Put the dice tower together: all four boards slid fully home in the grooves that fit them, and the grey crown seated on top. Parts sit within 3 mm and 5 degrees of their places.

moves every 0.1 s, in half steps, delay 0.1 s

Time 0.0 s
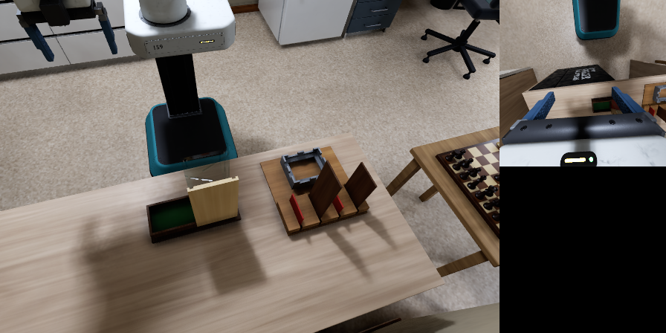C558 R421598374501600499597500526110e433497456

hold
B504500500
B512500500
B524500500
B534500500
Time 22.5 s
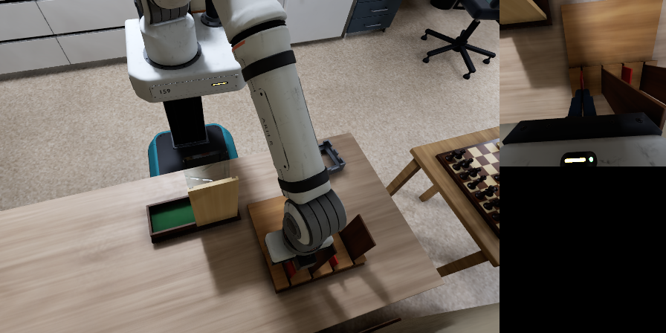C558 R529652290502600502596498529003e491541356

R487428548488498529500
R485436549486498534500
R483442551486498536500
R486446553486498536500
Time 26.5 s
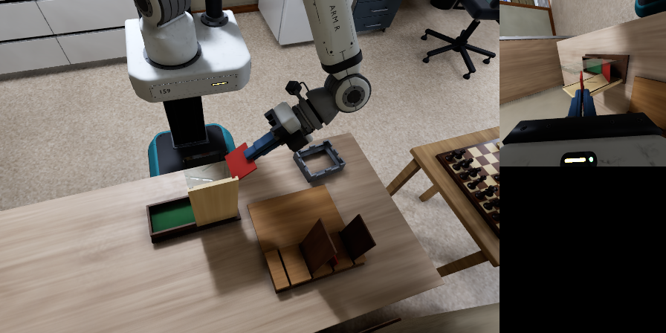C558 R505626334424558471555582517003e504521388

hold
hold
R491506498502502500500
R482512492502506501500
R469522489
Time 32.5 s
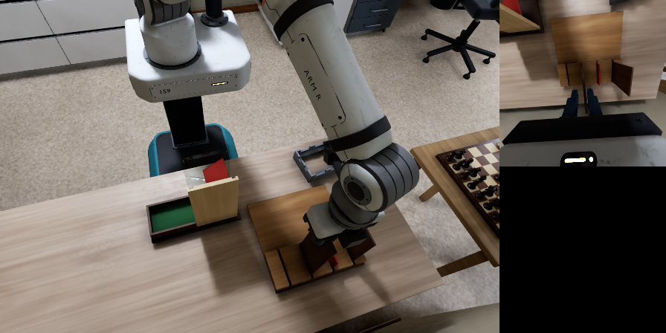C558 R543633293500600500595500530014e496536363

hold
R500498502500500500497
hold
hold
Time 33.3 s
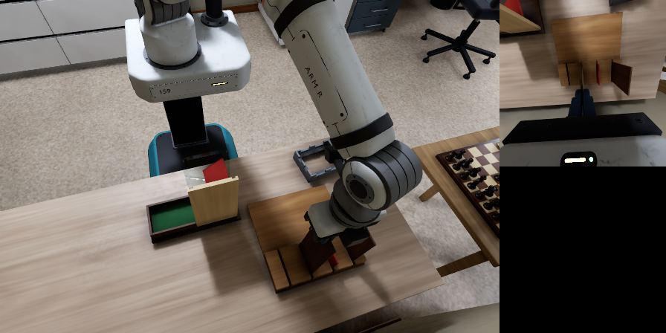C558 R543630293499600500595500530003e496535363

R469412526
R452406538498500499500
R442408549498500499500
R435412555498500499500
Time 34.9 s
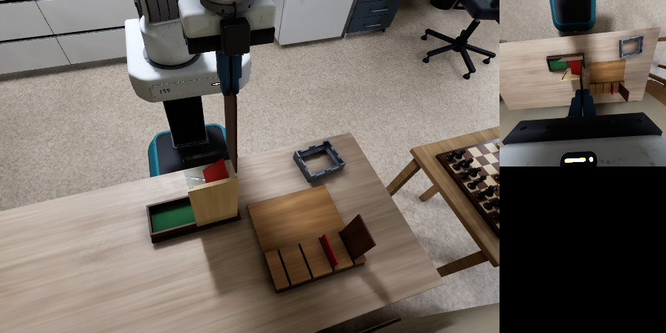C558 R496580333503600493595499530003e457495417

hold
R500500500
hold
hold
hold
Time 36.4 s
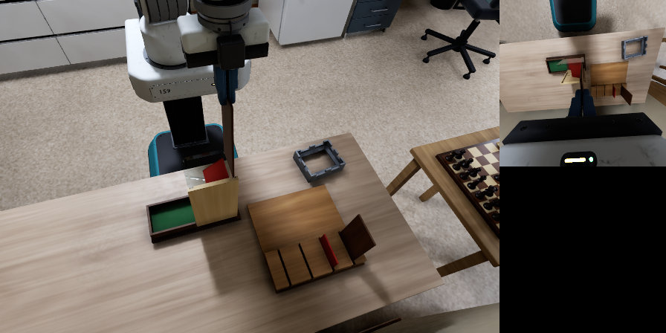C558 R495585333503600493595499530003e457495416

R503510493506500501500
R505516485511500502500
R504524483513500503500
R505530485511500504500
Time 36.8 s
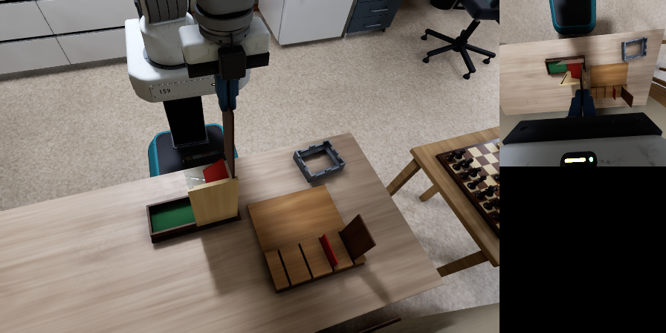C558 R496588332502600498595499530003e458496413

R503546493
R501564498
R500582502
R500592502
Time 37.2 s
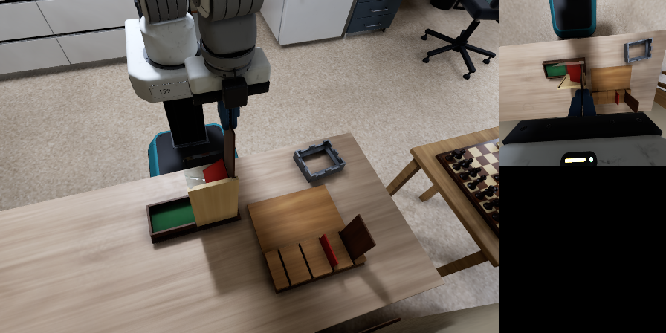C558 R496598330501600501595499530003e461498406

R500598502
R500596500
R500594500
R499590502500498500500
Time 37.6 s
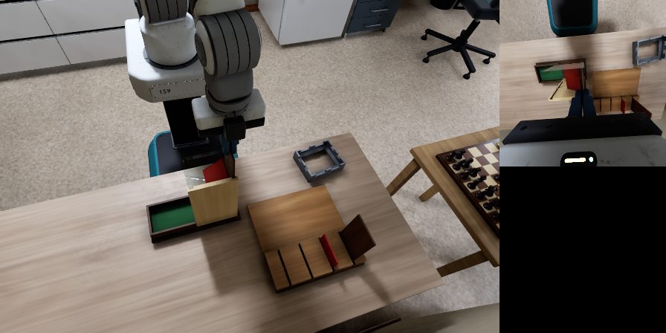C558 R496618330501600501596499530003e465501397

R499574502
R500552502
R500526500
hold
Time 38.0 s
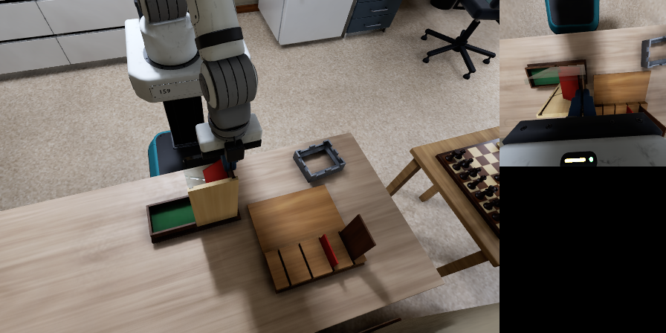C558 R496631330500600501595499530003e469505388

R500500502
hold
hold
R500500500500500500519
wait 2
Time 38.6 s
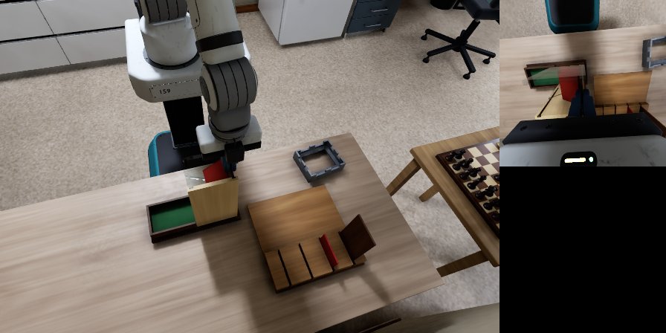C558 R496632330500600501595499530003e470506388

hold
hold
hold
hold
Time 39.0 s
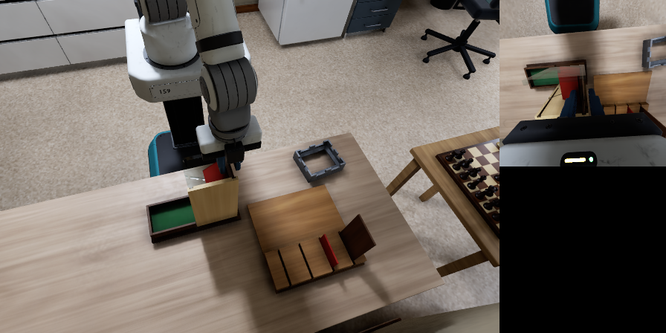C558 R496632330500600501595499530022e470506388

hold
R500478500500500500504
R505456497
R527450483
R550462468
R575488451
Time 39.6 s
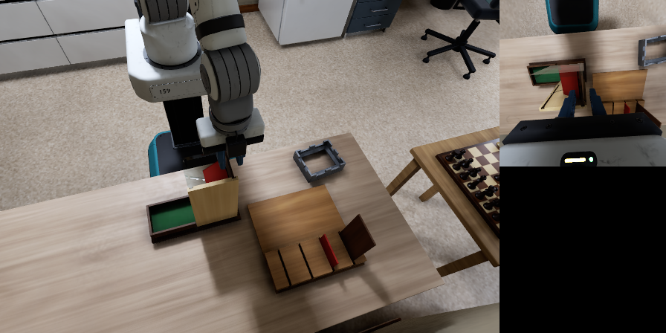C558 R498625329501600501595499530026e469504391

R588508446500500498500
R592524445
R592532445
R590538448
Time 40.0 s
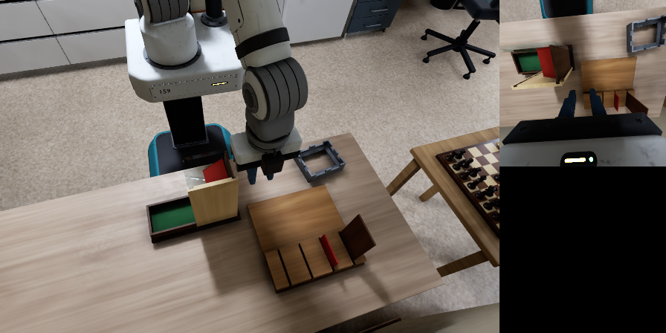C558 R514625319501600501595499530026e477510383

R591544450500502498500
R589548452
R587552451
R585556453
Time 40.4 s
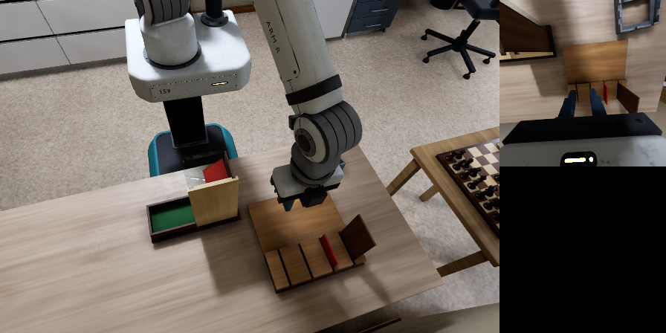C558 R532634309501600501596498530026e489523372

R582560456
R575564462500500498500
R564564466
R544554477
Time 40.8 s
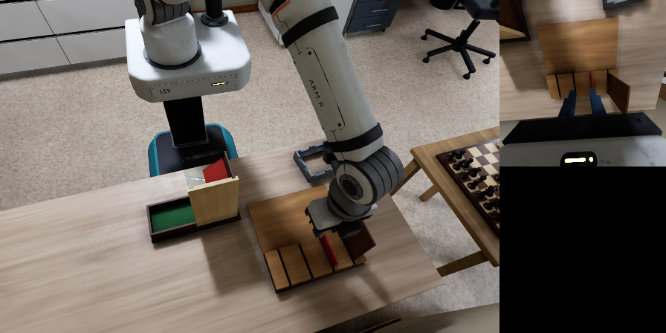C558 R549645300501600502596498529026e500539363

R524540488
R507522496
hold
hold
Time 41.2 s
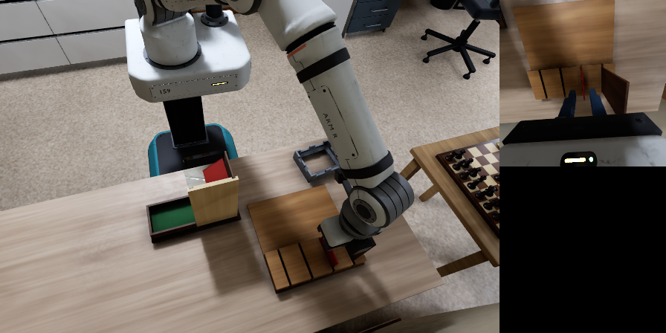C558 R555654297502600501596498530026e505549360

hold
hold
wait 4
R500522500
R500542500
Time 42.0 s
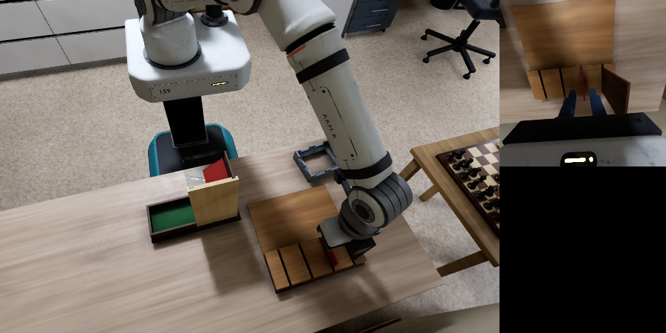C558 R555654297502600501596498530026e505548360

R500554500
R500546500
R498528500
hold
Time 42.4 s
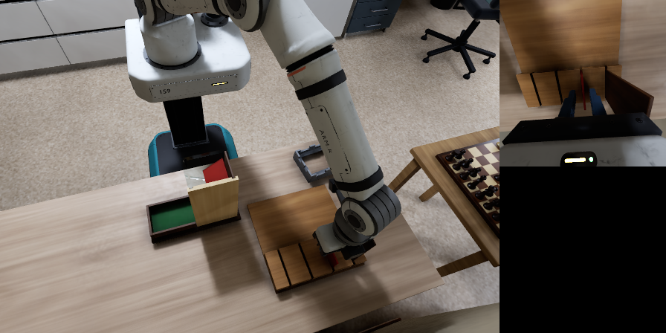C558 R555664297502600501596498530026e506553358

hold
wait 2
R500500500500500500493
hold
hold
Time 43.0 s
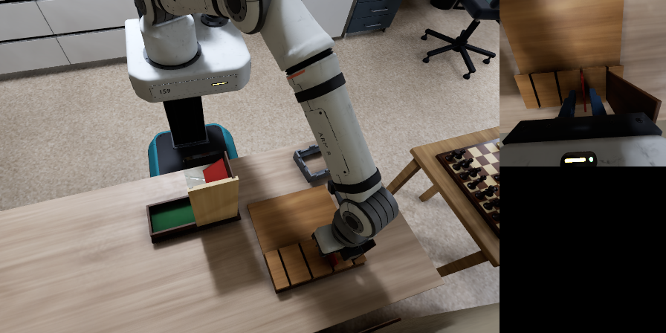C558 R555665297502600501596498530026e506554357

hold
R500500502500500500493
hold
R500498500500500500496
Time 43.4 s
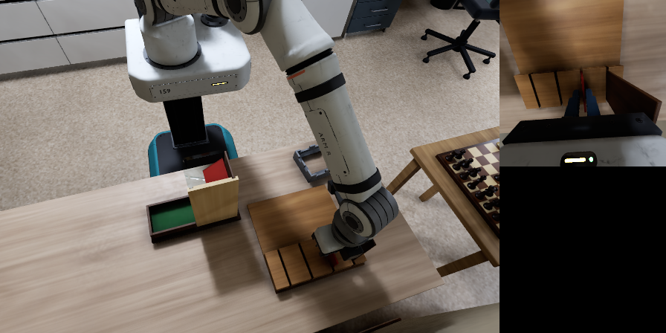C558 R555665297502600501596498530012e506554357

hold
R500498500500500500497
hold
hold
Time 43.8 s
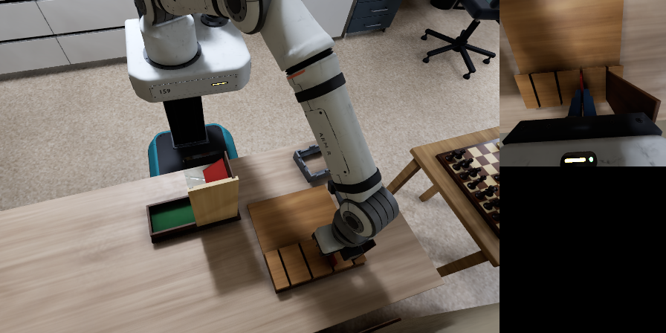C558 R555664297502600501596498530003e506554358

hold
R498488500
R498466500500500500504
R494436499
R487412497
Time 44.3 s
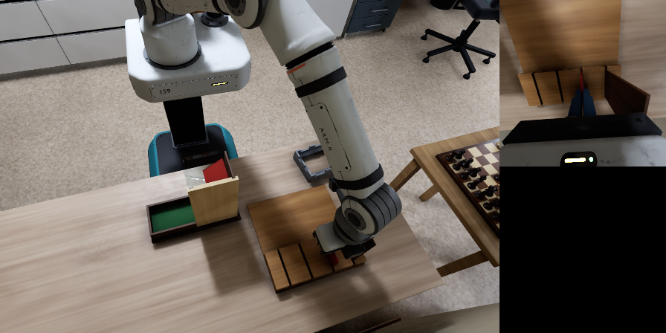C558 R555660297502600501596498530003e506552358

R470400497
R450400497
R430406498503500495500
R418416499504500489500
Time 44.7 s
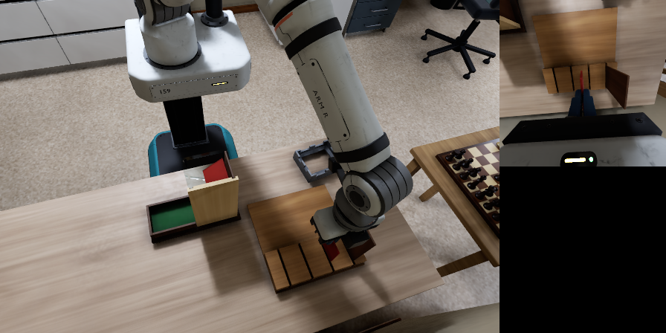C558 R548641297503600501595497530003e500540362

R408428501505500478500
R404440504508502471500
R400448505510502465500
R397456506510502463500
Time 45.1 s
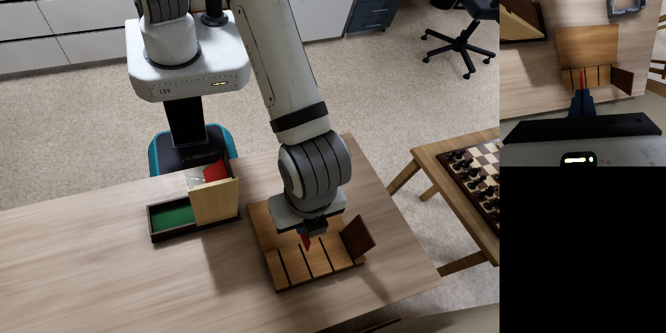C558 R529627297519598505594481529003e484525366

R395460507510502463500
R393464509510502463500
R392470511510502463500
R390476514510502463500
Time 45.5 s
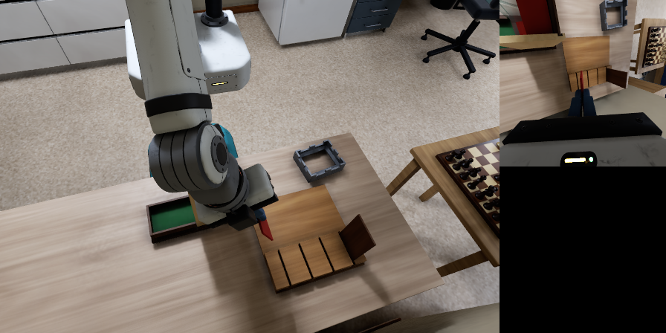C558 R508620298544589510586455525003e467517368

R391478516510500463500
R391482518512500462500
R389486518512500462500
R388490520510502463500
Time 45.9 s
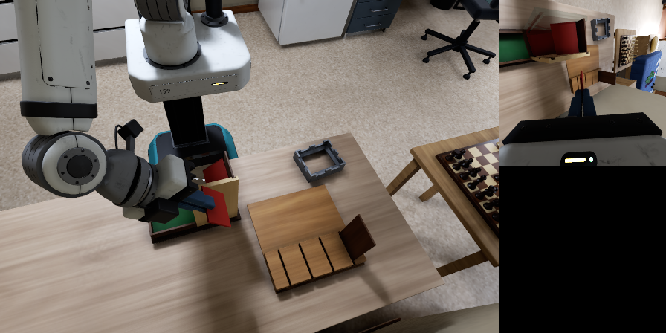C558 R486615301565574515571433521003e451516367

R388494522509502467500
R389498526506500474500
R388506531505500485500
R389516535503500493500
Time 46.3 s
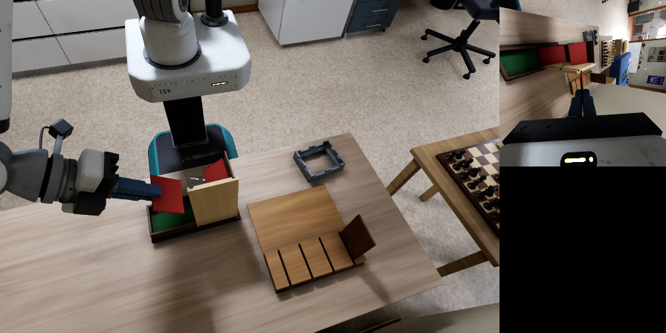C558 R463614305580558517556419517003e435520365

R404526539
R430538541
R466542537
R500536525
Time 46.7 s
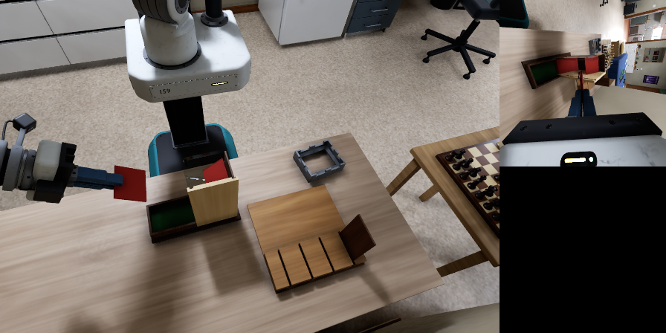C558 R446620313581557518554418516003e424523365

R515522513
hold
hold
hold
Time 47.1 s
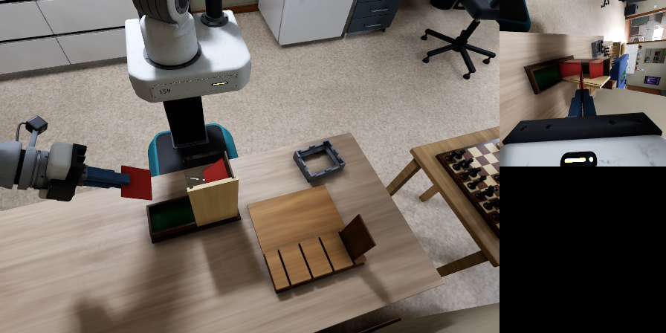C558 R448624315580557518555418516003e424524364

hold
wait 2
R517514504
R537528510
R554540512500498500500
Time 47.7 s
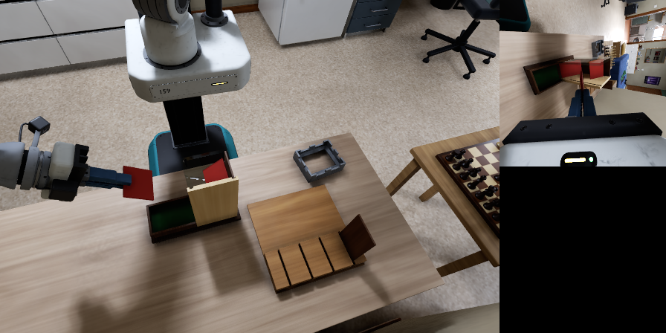C558 R449626316580557518555418516003e424524364

R555540514498498500500
R548536511
R538528512
R522516505
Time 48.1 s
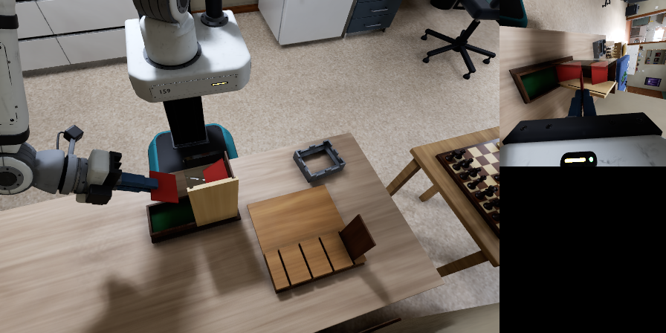C558 R460633318580557518555418517003e428525361

hold
R500500500
hold
hold
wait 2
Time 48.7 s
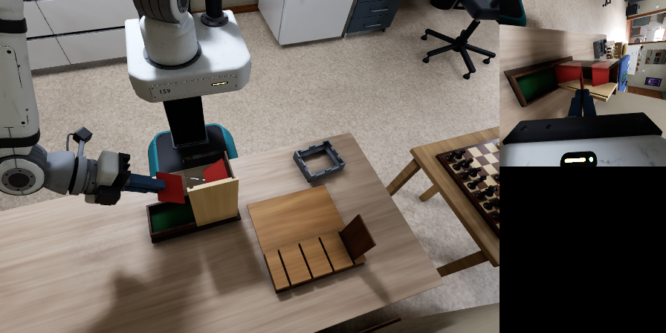C558 R462635319580557518555418517003e430526360

hold
R507504503
R514510505
R514512507
R510508508
R506504507
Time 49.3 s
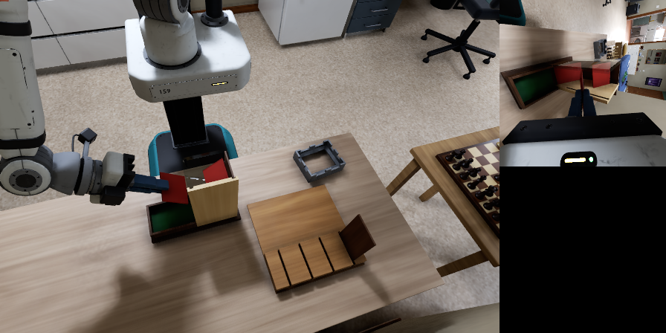C558 R464637319580557518555418517003e430526360

R507504503
R509508502502496500500
R513510501504494501500
R519514502504492501500
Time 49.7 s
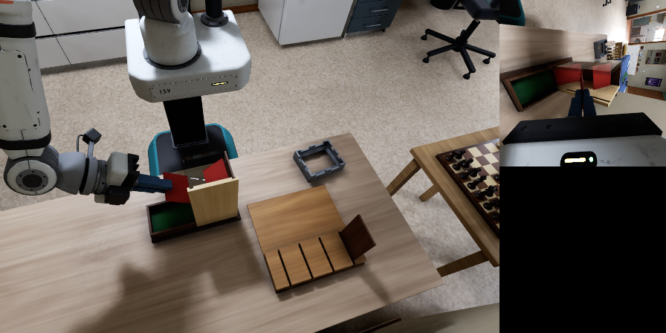C558 R465638320580557519555418518003e431527359

R524516505504492501500
R530520507
R535526510
R540530513
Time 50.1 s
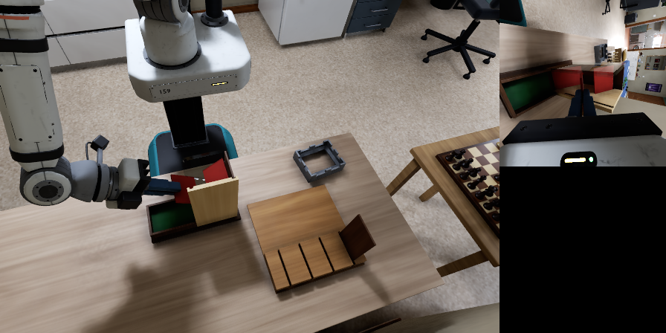C558 R469641321579557524554418518003e434529356

R543532515
R536526512
R525518509
R511508504
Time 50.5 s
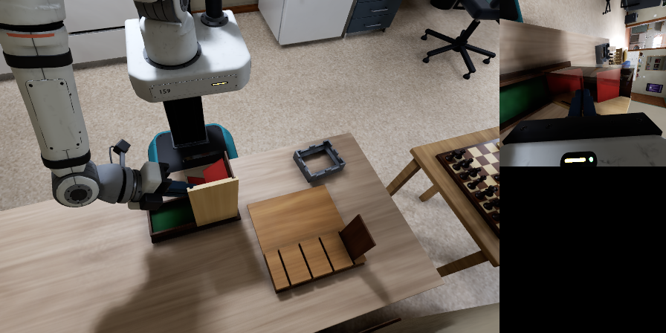C558 R478647323579557524554418518003e438532353

R505502503
hold
hold
R500500500500500500519
hold
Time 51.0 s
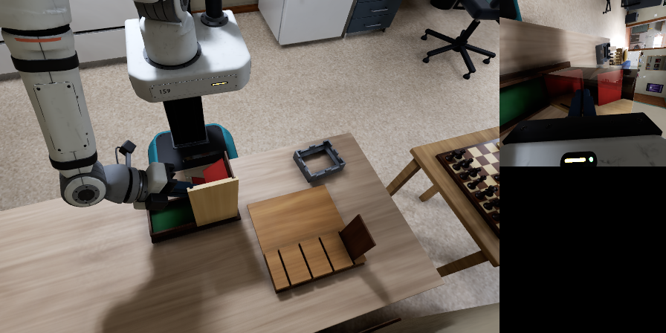C558 R479648324579557524554418518003e439532353

hold
hold
hold
hold
